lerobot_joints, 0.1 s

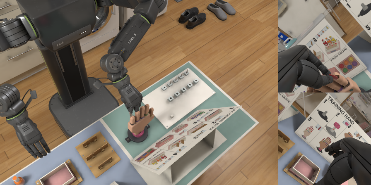R joints 127 81 -117 121 -105 67 -137, 480 -340 1045, 0 0 -100, 100 0 0, 81, tips 13 -10 103, 18 89 104, 3 90 105, -11 90 102, -24 88 86. L joints 117 12 -114 96 68 -67 94, 578 -17 1044, 14 1 -99, -99 -5 -14, 0, tips 12 -30 105, 14 -41 105, 5 -37 58, -9 -35 51, -18 -34 46. Torso joints 699. Base. Camera 921 -295 1880, -39 36 -85, 62 78 4
{"right_j1.pos": 126.8, "right_j2.pos": 81.2, "right_j3.pos": -117.2, "right_j4.pos": 120.8, "right_j5.pos": -105.0, "right_j6.pos": 66.7, "right_j7.pos": -137.4, "right_grip.pos": 100, "right_thumb_x.pos": 12.6, "right_thumb_y.pos": -10.4, "right_thumb_z.pos": 103.3, "right_index_x.pos": 17.8, "right_index_y.pos": 89.0, "right_index_z.pos": 104.3, "right_middle_x.pos": 3.3, "right_middle_y.pos": 89.6, "right_middle_z.pos": 105.3, "right_ring_x.pos": -10.5, "right_ring_y.pos": 89.9, "right_ring_z.pos": 102.2, "right_little_x.pos": -23.7, "right_little_y.pos": 87.8, "right_little_z.pos": 85.8, "left_j1.pos": 117.2, "left_j2.pos": 12.5, "left_j3.pos": -114.5, "left_j4.pos": 95.7, "left_j5.pos": 67.7, "left_j6.pos": -67.1, "left_j7.pos": 94.4, "left_grip.pos": 0, "left_thumb_x.pos": 12.4, "left_thumb_y.pos": -30.4, "left_thumb_z.pos": 104.9, "left_index_x.pos": 14.3, "left_index_y.pos": -40.9, "left_index_z.pos": 104.7, "left_middle_x.pos": 5.0, "left_middle_y.pos": -36.8, "left_middle_z.pos": 57.8, "left_ring_x.pos": -8.7, "left_ring_y.pos": -34.6, "left_ring_z.pos": 51.2, "left_little_x.pos": -18.4, "left_little_y.pos": -34.1, "left_little_z.pos": 46.3, "t1.pos": 699.2, "forward.pos": 0.0, "left.pos": 0.0, "turn_left.pos": 0.0}

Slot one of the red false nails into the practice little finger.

{"right_j1.pos": 126.8, "right_j2.pos": 81.2, "right_j3.pos": -117.2, "right_j4.pos": 120.8, "right_j5.pos": -105.0, "right_j6.pos": 66.7, "right_j7.pos": -137.4, "right_grip.pos": 100, "right_thumb_x.pos": 12.5, "right_thumb_y.pos": -10.3, "right_thumb_z.pos": 103.3, "right_index_x.pos": 17.8, "right_index_y.pos": 89.0, "right_index_z.pos": 104.3, "right_middle_x.pos": 3.3, "right_middle_y.pos": 89.6, "right_middle_z.pos": 105.3, "right_ring_x.pos": -10.6, "right_ring_y.pos": 89.9, "right_ring_z.pos": 102.2, "right_little_x.pos": -23.7, "right_little_y.pos": 87.8, "right_little_z.pos": 85.8, "left_j1.pos": 117.0, "left_j2.pos": 12.3, "left_j3.pos": -114.4, "left_j4.pos": 94.9, "left_j5.pos": 68.4, "left_j6.pos": -67.0, "left_j7.pos": 93.4, "left_grip.pos": 0, "left_thumb_x.pos": 12.7, "left_thumb_y.pos": -36.5, "left_thumb_z.pos": 103.6, "left_index_x.pos": 14.3, "left_index_y.pos": -39.2, "left_index_z.pos": 103.8, "left_middle_x.pos": 5.0, "left_middle_y.pos": -36.7, "left_middle_z.pos": 58.2, "left_ring_x.pos": -8.7, "left_ring_y.pos": -34.7, "left_ring_z.pos": 51.1, "left_little_x.pos": -18.1, "left_little_y.pos": -34.1, "left_little_z.pos": 46.3, "t1.pos": 699.2, "forward.pos": 0.1, "left.pos": -0.1, "turn_left.pos": 0.0}
